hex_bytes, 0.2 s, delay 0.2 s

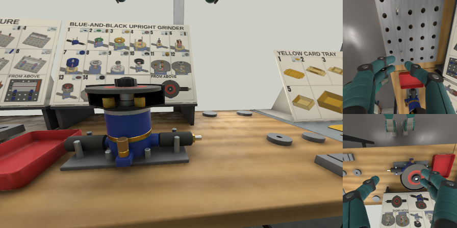R -6 -104 170, -1 100 0, -99 -1 -11, 89, tips 0 -54 145, 12 52 147, -12 53 147. L -479 -46 132, 0 100 0, 7 0 100, 19, tips 0 19 145, 12 -18 146, -12 -18 147. Base. Head -6 16. Camera 149, 0 27 96, 100 0 0

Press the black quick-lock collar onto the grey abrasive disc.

85A7A77C680080080048D800800800800800800800800800800800800800800800D8B800800800800800800800800800800800800800800
